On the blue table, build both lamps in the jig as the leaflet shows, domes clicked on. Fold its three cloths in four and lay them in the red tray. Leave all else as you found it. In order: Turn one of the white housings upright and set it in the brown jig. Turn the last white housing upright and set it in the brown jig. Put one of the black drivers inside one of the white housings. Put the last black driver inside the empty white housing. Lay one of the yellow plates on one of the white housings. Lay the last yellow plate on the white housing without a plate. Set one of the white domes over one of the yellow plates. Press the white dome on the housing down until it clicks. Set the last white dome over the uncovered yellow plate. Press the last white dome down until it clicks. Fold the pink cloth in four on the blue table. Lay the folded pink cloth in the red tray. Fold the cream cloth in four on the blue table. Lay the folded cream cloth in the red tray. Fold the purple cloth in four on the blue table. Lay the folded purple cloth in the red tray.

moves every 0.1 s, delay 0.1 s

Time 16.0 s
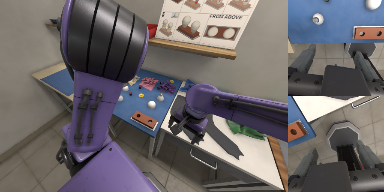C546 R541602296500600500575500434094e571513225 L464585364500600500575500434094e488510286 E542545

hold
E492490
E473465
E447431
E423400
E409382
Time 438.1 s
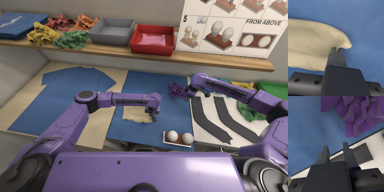C558 R582659346500600500551500586034e622575279 L513673319498600500599502486003e434598305 E500557

hold
hold
L497501500500500499500
L497497500500500498500
L495491501500500497500
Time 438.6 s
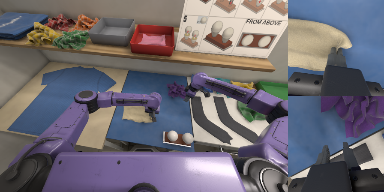C558 R582659346500600500551500586034e622575279 L513672319498600500599502486003e433598305 E500557

L493484501499500495500
L490478501499500494500e476494499
L488475501499500493500
L487474502499500492500
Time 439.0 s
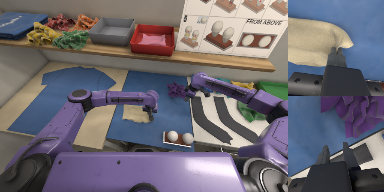C558 R582659346500600500551500586034e622575279 L511667319504600499599496486003e428596305 E500557

L486475502498500492500
L484479503498500491500
L482483503498500491500e466501488
L479488503499500490500e464503485
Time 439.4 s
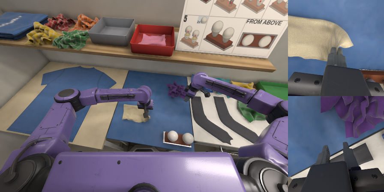C558 R582659346500600500551500586034e622575279 L505658320516599498598484486003e415593303 E500557

L477490503498500490500e465503483
L476491503498500490500e464501481
L477490503498500490500
L477491503499500490500
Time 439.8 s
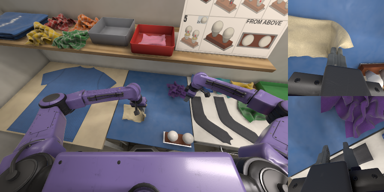C558 R582659346500600500551500586034e623575278 L498655321526596496595473487003e405594298 E500557

L478492503499500490500
L479496503498500490500
L481501502498500489500
L483505502498500489500
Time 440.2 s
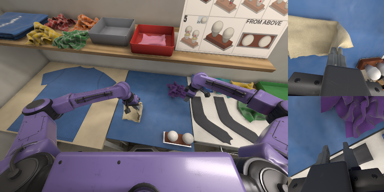C558 R582659346500600500551500586034e623575279 L489652322540592494591460488003e392594289 E500557

L484506503499500490500
L484506503499499490500e484507479
L484507502498499490500
L484507502498500489500
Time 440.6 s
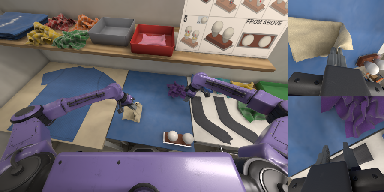C558 R582659346500600500551500586034e622575278 L483654323551586493585449489003e386595281 E500557

L484507502499500489500
L484507502499500490500
L485507502499500490500
L486509502498500490500
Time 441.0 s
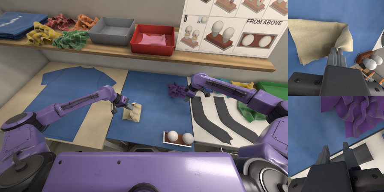C558 R582659346500600500551500586034e623575279 L478657324561579492578438490003e382596275 E500557

L487511502498500490500
L488513501498500490500
L489513502499500490500
L489514501499500489500
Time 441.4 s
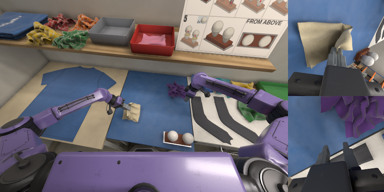C558 R582659346500600500551500586034e623575278 L473661324570570490570429491003e380598271 E500557

L489514501499500489500
L489513501499500490500
L491511501499500492500
L493508501499500494500
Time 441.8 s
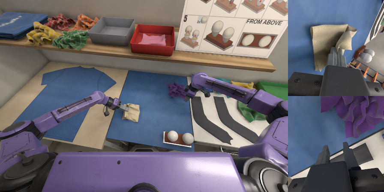C558 R582659346500600500551500586034e623575278 L470666325579561489560421492003e380601268 E500557

L495506501499500496500
hold
hold
L500500500500500499500
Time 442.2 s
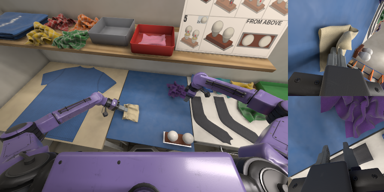C558 R582659346500600500551500586034e623575278 L468667325581558488557418492003e380602268 E500557

Le501504497
hold
hold
hold
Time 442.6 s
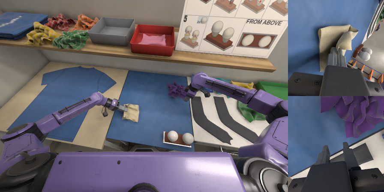C558 R582659346500600500551500586034e622575279 L468667325581557488557418492003e381603267 E500557

L500500500
hold
L499500500500500500490
L497500500
L496500500500500500528
L498497500
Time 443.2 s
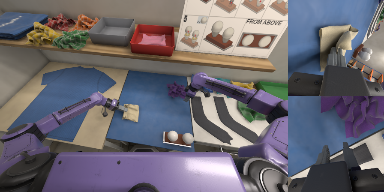C558 R582659346500600500551500586034e622575279 L468667325581557488557418492002e381603267 E500557

L501493500500500500540
L501489500500500500520
L498490500500500501518
L494490501501500505500
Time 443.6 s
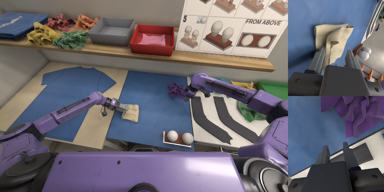C558 R582659346500600500551500586034e622575279 L468664325581557489557418492060e379601267 E500557

L490492502501500510500
L486492502502500514500
L483494502502500516500
L481496502502500518500
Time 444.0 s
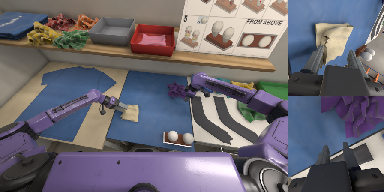C558 R582659346500600500551500586034e622575279 L463661326572569490568427491060e377596267 E500557

L482498502502500518500
L487499502502500513500
hold
hold
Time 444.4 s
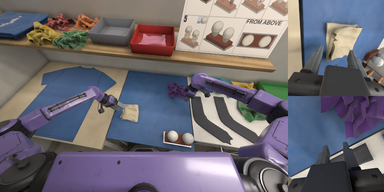C558 R582659346500600500551500586034e622575279 L458661326560580492579440490060e376592267 E500557

hold
L502498500500500502490
L504497499500500504500
L506495499501499507500e502501504
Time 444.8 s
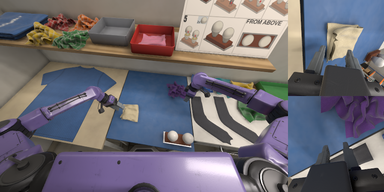C558 R582659346500600500551500586034e623575279 L459661326559581492580441490050e376592268 E500557

L508495498501499509500
L510493498502499512500
L512492497501499514490
L515493497502498515500
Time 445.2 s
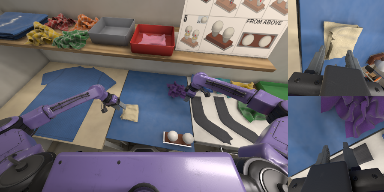C558 R582659346500600500551500586034e623575279 L462658325547588494588453490040e378592271 E500557

L518496497502498515500
L521499496502497515500
L522500496501497515500e522505527
L524501496501497515500
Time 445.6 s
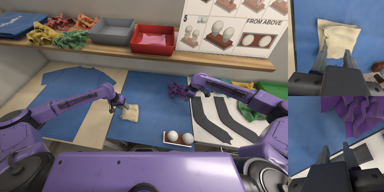C558 R582659346500600500551500586034e623575279 L468657324532595497594468492040e382592277 E500557

L525502496501498515500
L527504496502497515500
L528507495501497514500
L528509495501497513500e538505528
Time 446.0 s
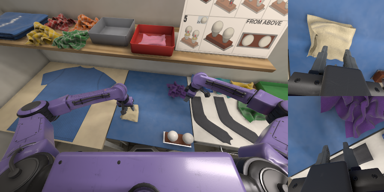C558 R582659346500600500551500586034e623575279 L477658323514599499599486494040e391593288 E500557

L527510495501498511500e538506524
L522509496501498508500e531504518
L517507497500498506500e523503512
L509504498e513502506
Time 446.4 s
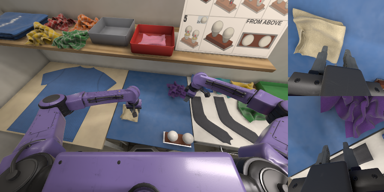C558 R582659346500600500551500586034e622575278 L486662321501600500600499498040e406595298 E500557

hold
hold
hold
L498506500501501503500
L497513500501502505500
